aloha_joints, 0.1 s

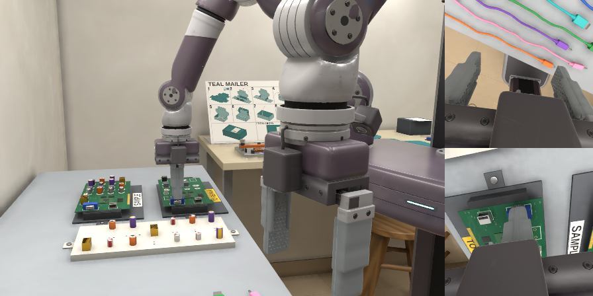R joints 39 23 27 105 0 25 -113, 333 -407 35, 0 0 -100, 96 -28 0, 0. L joints -6 16 19 103 0 43 6, 428 151 133, 0 0 -100, 0 -100 0, 94. Torso joints 653. Base. Camera 688 447 319, -47 -86 -19, -88 48 0
[-0.107, 0.271, 0.326, 1.790, -0.001, 0.755, 0.107, 1.00, 0.677, 0.394, 0.471, 1.836, 0.004, 0.439, -1.964, 0.00, 0.653, 0.000, 0.000, 0.000]

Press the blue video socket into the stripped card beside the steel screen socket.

[-0.109, 0.274, 0.323, 1.786, -0.003, 0.761, 0.111, 1.00, 0.677, 0.416, 0.480, 1.827, 0.006, 0.425, -1.967, 0.00, 0.652, 0.000, 0.000, 0.000]
